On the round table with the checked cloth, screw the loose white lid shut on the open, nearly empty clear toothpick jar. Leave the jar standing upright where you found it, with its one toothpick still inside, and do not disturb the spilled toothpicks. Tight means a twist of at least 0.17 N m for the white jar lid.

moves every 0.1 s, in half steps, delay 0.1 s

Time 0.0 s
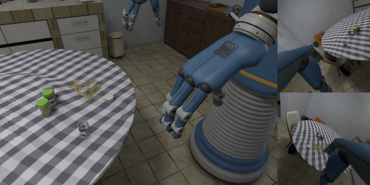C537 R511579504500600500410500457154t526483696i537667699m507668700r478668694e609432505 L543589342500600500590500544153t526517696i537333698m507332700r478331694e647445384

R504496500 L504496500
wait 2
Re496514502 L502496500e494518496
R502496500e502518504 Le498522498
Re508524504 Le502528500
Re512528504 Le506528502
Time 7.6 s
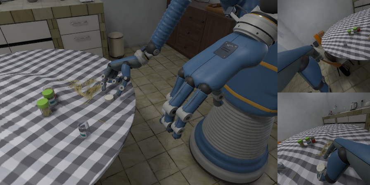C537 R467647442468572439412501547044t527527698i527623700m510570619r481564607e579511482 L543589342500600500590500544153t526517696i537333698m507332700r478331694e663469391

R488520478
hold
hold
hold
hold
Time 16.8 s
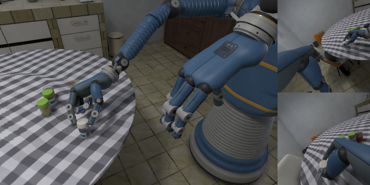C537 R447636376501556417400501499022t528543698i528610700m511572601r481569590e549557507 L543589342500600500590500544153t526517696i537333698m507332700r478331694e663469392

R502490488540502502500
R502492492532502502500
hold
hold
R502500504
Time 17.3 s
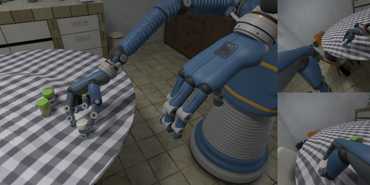C537 R447635375501571430400501499022t528543698i528610700m511572601r481569590e557549492 L543589342500600500590500544153t526517696i537333698m507332700r478331694e663469392

hold
hold
hold
R506496502
R506504502
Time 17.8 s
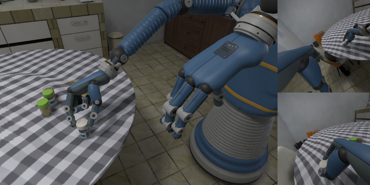C537 R447636375500572431400500500022t528543698i528610700m511572601r481569590e558548490 L543589342500600500590500544153t526517696i537333698m507332700r478331694e664469391

R504510502
R504514502
R504512502
R504510502
hold
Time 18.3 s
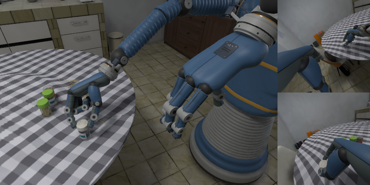C537 R447638375500572431400500500022t528543698i528610699m511572601r481569590e558550490 L543589342500600500590500544153t526517696i537333698m507332700r478331694e664469391

hold
R506508502500504500500
R510510502500516500500
R514510502502528500500
R516510502502538500500
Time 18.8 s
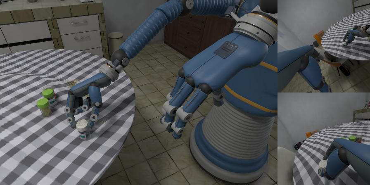C537 R447638375497571430400500504022t529543698i528610699m511572601r481569590e559549488 L543589342500600500590500544153t526517696i537333698m507332700r478331694e663469391

R514508502504544500500
R512506502504546500500
R524514496508542496500
R534524490506542490500
R532522494502548488500
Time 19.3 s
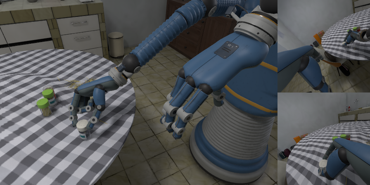C537 R448638375481571432404501527022t530544698i528611699m511572601r481569590e577545465 L543589342500600500590500544153t526517696i537333698m507332700r478331694e663469391

R512506504500554498500
R500498506504554506500
R496496508504542510500 L500498502
hold
R498498504
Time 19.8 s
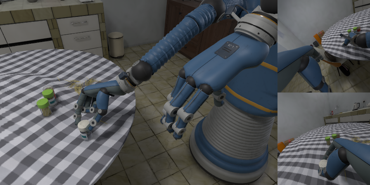C537 R449638375462573443417500556022t530544698i528610699m511572601r481569590e584549458 L544589342500600500590500544153t526517696i537333698m507332700r478331694e663469391

L500494506
R504500504
hold
R504500506e474522520
Re468522524
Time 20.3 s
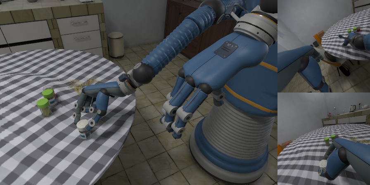C537 R448638374460572444418499558022t529544698i528610699m511572601r481569590e584551458 L543589342500600500590500544153t526517696i537333698m507332700r478331694e663469392

hold
Re462522532
hold
Re458524536
hold
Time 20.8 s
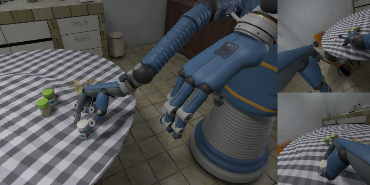C537 R448638374459572444418499558022t529544698i528610699m511572601r481569590e581549461 L543589342500600500590500544153t526517696i537333698m507332700r478331694e663469392

Re458528538
hold
Re462532536
Re464534536
Re462538536
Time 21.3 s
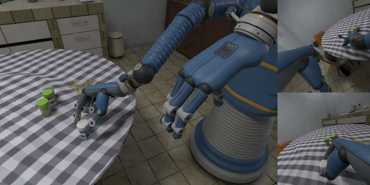C537 R448638374459572444418499558022t529544698i528610699m511572601r481569590e575549466 L543589342500600500590500544153t526517696i537333698m507332700r478331694e663469391

Re464542532
Re468542532
Re468546530
Re470548528
Re472550526
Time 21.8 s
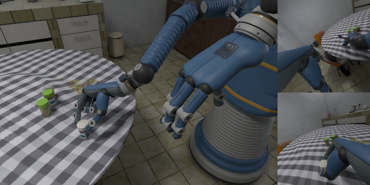C537 R448638374459572444418499558022t529544698i528610699m511572601r481569590e569551472 L543589342500600500590500544153t526517696i537333698m507332700r478331694e663469391

Re476548526
Re478550526
Re480552524
Re480558522
Re484556520
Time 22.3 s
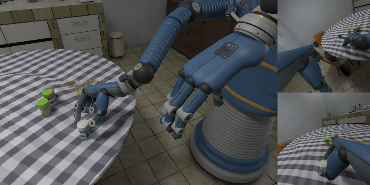C537 R448638374459573444418499558022t529544698i528610699m511572601r481569590e564555478 L543589342500600500590500544153t526517696i537333698m507332700r478331694e663469391

Re486558518
Re486558514
Re490560512 Le482512492
Re494560512
Re496560508
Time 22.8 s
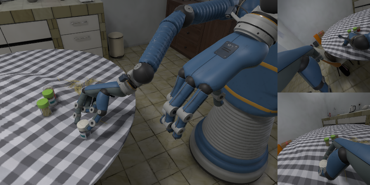C537 R448638374460573444418499558022t529544698i528610699m511572601r481569590e561561483 L543589342500600500590500544153t526517696i537333698m507332700r478331694e664469391

R500496506e500556508 L502498508502500502500t500496501i500505501m500505500r500505500
R500480506e500538504 L506506524514500506500t500489502i500511501m500512500r500512500
R504458508498498500500 L508512544528502512500i500512501m500512500r500512500
R516436518498494500500 L512520562542504516500t500486500i500512500m500512500r500512500
R532422530498488500500 L514522572550504520500t500490500i500511500m500512500r500512500
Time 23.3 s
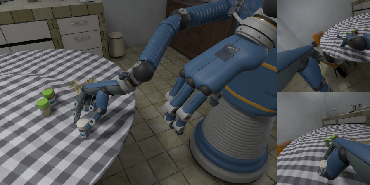C537 R448635375460572444418499557022t528544698i528610699m511572601r481569590e558567487 L544591346497600508590499543136t527507698i537346700m507344699r478344694e666469387

R550416544498480498500 L514526578554504522500t500490500i500511500m500512500r500512500
R564416556498474498500e450434630 L512526580554504522500t500489500i500511500m500512500r500512500
R576414568498468496500 L512526582556502522500t500489500i500511500m500512500r500512500
R586416574500462496500 L512528584558504522500t500490500i500511500m500512500r500512500
R592420580500454494500 L512530586560504524500t500491500i500511500m500512500r500512500
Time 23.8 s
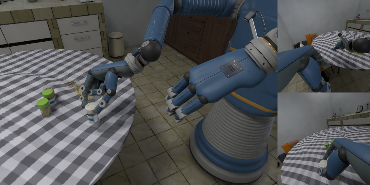C537 R459619383467571438411498546022t528544698i528610699m511572601r481569590e549552509 L545596364484590541592498540099t527489698i537364700m507364700r478363694e678476357

R596430582500446494500e480454678 L514532586560504524500t500491500i500512500m500512500r500511500
R594446580500442494500e488474672 L512530580556502522500t500491500i500505500m500505500r500505500
R588460576500440496500 L510526574552502522500t499500500i500501500m499500500r500504500
R580472570500442496500 L510522566548502520500t500496500i500504500m500502500
R568476560500448496500e506506614 L510520554544500518500i500502500
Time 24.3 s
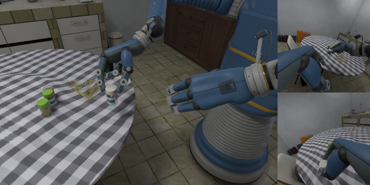C537 R478608398490572431401499513022t528544698i528610699m511572601r481569590e545542543 L546602382475567570593497536079t526479698i537375700m507374700r478375694e688504324

R560482552500454496500 L510518546538500514500t500495500i500502500
R554482546500458498500 L508516542534500514500t500496500i500502500
R552482544500462498500 L508516542532500512500t500498500i500500499
R546482540500464498500 L506516538530500512500i500499500
R542486536500468498500 L506514536528500512500
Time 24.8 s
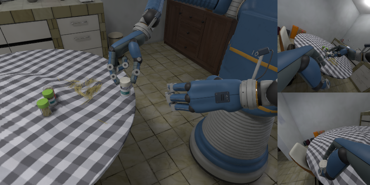C537 R491605407511572431401500484022t528544698i528610699m511572601r481569590e547542564 L547605393471547583594498534070t527474698i537378699m507377700r478376694e692535309

R540488534500468498500 L506514532526500510500
R540486532498470498500 L506516532526500510500
R538486532500470498500 L506514534526498510500i500501500
R536486530500470500500 L506516534526498510500
R532486526500470500500 L506514534526500510500
